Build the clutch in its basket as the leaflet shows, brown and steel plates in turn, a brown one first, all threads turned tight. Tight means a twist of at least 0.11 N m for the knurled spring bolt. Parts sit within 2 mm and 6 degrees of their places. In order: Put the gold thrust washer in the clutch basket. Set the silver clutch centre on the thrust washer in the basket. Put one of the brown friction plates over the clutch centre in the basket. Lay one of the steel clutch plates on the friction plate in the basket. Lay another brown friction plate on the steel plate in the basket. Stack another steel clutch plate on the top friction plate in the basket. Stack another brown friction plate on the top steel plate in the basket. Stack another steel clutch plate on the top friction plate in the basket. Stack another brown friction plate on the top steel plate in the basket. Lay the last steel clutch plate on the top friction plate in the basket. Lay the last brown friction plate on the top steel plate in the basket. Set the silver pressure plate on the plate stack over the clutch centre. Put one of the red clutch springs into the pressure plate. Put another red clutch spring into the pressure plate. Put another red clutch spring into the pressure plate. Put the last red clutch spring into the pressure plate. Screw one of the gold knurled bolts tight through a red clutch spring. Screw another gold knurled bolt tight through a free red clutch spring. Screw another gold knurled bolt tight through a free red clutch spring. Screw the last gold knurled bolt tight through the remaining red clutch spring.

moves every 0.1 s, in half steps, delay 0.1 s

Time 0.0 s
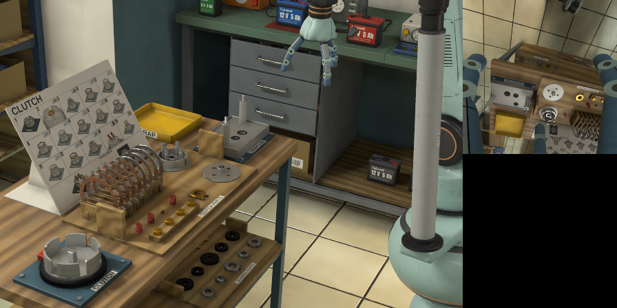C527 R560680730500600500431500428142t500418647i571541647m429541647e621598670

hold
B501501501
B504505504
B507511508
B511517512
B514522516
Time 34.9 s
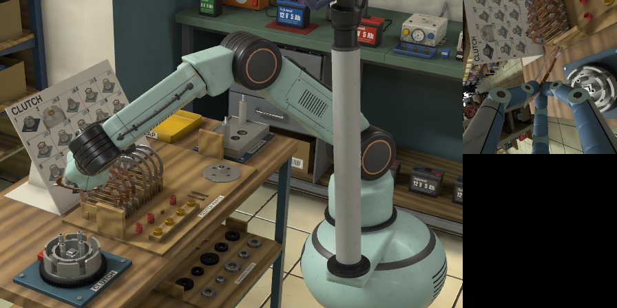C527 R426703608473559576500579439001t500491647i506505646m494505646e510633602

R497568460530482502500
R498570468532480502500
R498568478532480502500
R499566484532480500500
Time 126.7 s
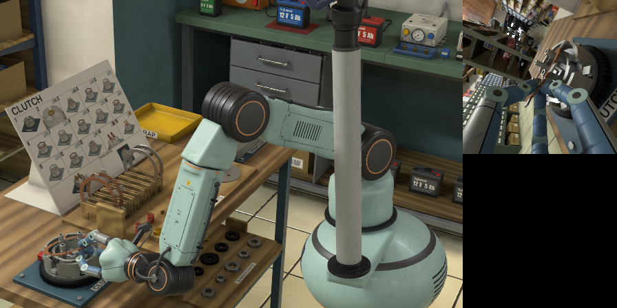C527 R428737598423519561515598488004t500488647i507505648m492505647e506649590

Rt500510496i491494493m510494494
Rt500510495i490493492m511493493
Ri490493493m510494494
Ri491493494
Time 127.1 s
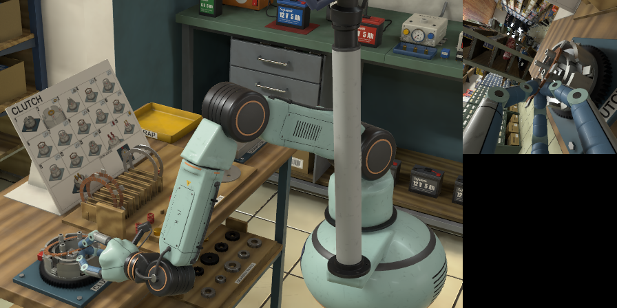C527 R428737598423519561515598488001t500490647i506504646m494504646e506649590

hold
hold
R500494502
R502488504
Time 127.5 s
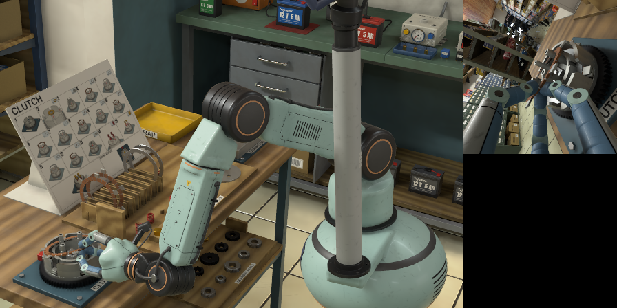C527 R428737598423519561515598488001t500490647i506505646m494504646e506648591

R503484510502496502500
R503480516502492502500
R503482518502490502500
R503486514502492502500
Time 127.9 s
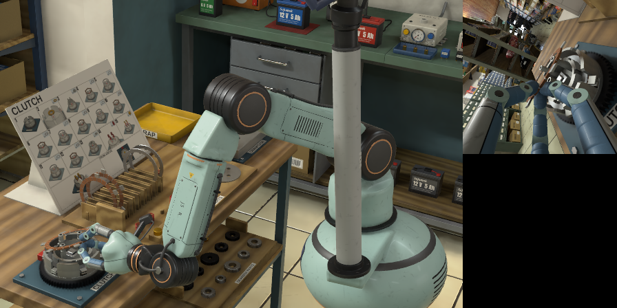C527 R429733601420518557515598490001t500490647i506505646m494504646e507644594

R501492508502494502500
hold
R500500500
hold
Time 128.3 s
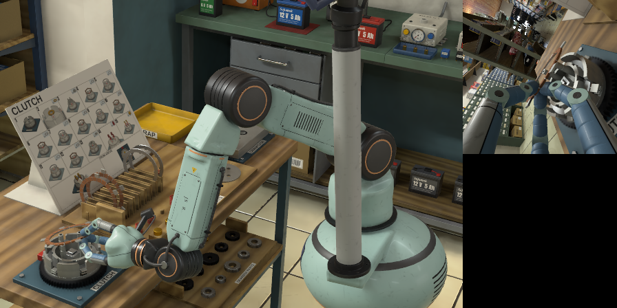C527 R429732602418517555514599491001t500490647i506505646m494504646e507643595

hold
R502508502500498498500
R502518502498494496500t500510495i492494495
R502524502
R500526502500498498500
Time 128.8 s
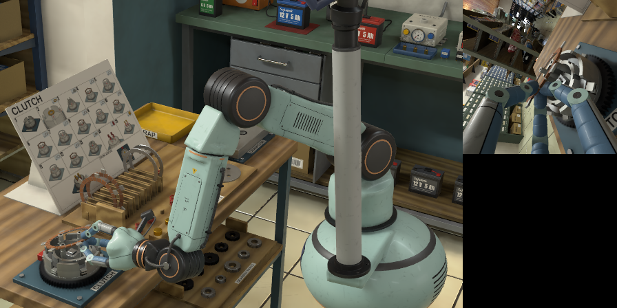C527 R429735602417519552516598491001t500490647i506505646m494505646e506644595

R500524500
R502518498t500507496i494495496m507495495
R502510498t500502499i498498499m503498499
Rt500499500i501501500m499501500
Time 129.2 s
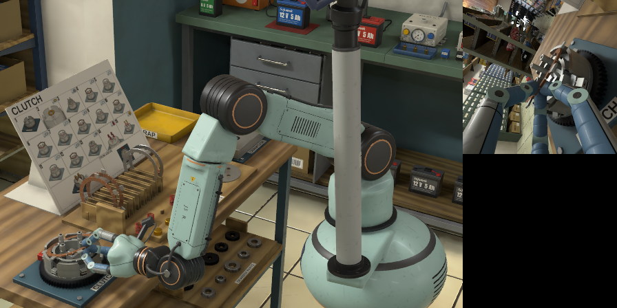C527 R429739602417519552517598491001t500490647i506505646m494505646e505647594

R500500500t500497500i503502500m497502500
Rt500496500i504502500m496502500
hold
Rm498501500
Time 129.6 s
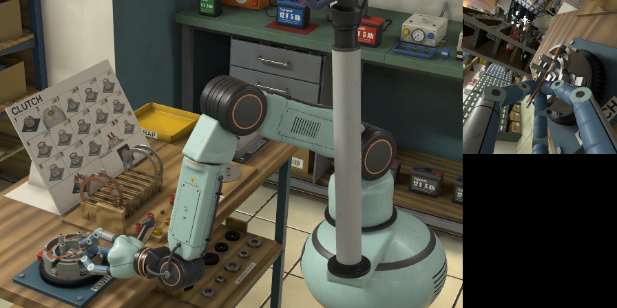C527 R430739602417519552517598491009t500485647i509507646m490507646e505647594

Ri502501500
hold
Ri501501500
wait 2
R502500500t500499500i503502500m498501500
R508500495i504502500m497501500
R517500487i505502501
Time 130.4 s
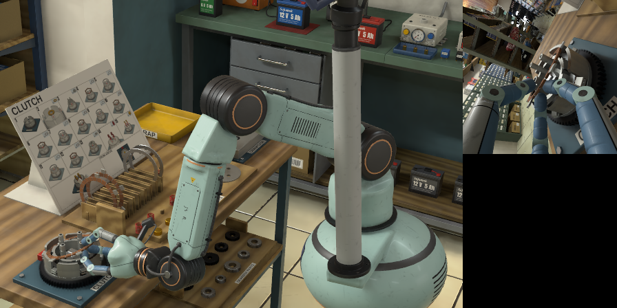C527 R430739602417519552517598491013t500484647i512508646m488508646e505647593

R527498482i503501501
R532498478i500500501
R529498480i499499500
R523500486
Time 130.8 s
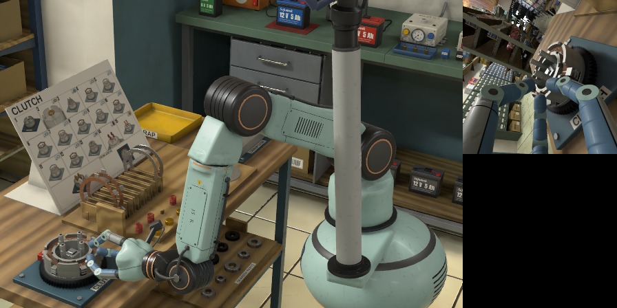C527 R436739598417519552517598491017t500484647i515509647m486508646e508645590

R511500493
R502500496
hold
R500500500
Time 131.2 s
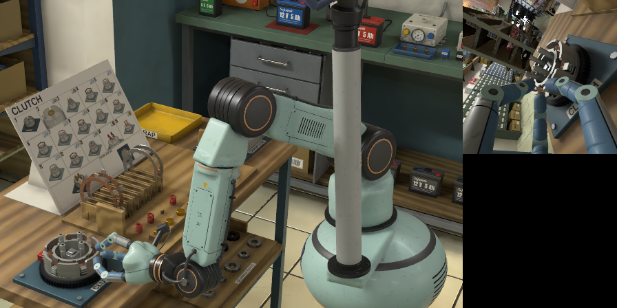C527 R438739596417519552517598491016t500484647i514508647m486508646e509645589

hold
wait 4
R501494512492504499500
R502488526484508499500
R505480542478514501500
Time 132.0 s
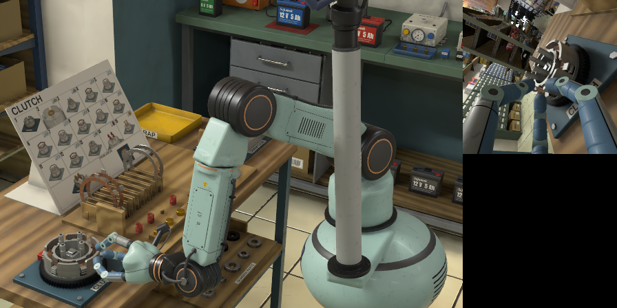C527 R438738598418521553517598487016t500484647i514508647m486508646e509642591

R508472555474518500500
R509468569470520498500
R511466579468520498500
R514466591470520500500
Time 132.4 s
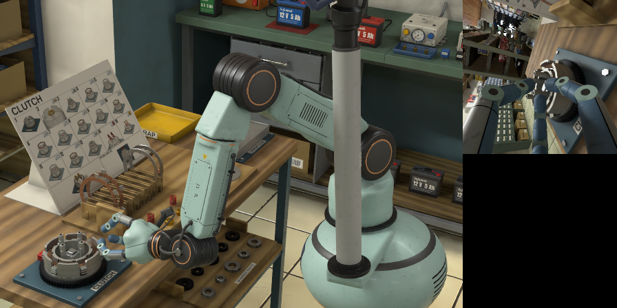C527 R440732611426533558514593465016t500484647i514508647m486508646e513630602

R515466597472520500500
R515466601474518498500
R515466601474518498500
R515468603474518498500
